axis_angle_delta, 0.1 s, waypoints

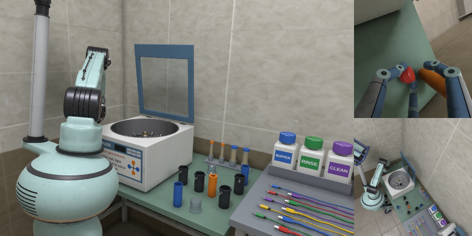R 218 363 753, -49 -3 -87, -48 84 24, 43, tips 0 -23 151, 30 17 147, -26 16 151. Base. Camera -602 -763 1296, 82 52 -24, 54 -84 4

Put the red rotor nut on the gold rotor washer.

position: 0.4 -0.1 0.1; rotation: -0.05 1.00 0.04 12.1; gripper: 2.9; thumb: 0.0 0.4 -0.1; index: -0.1 0.0 0.0; middle: 0.5 -0.5 -0.2
base: 0.0 0.0 0.0
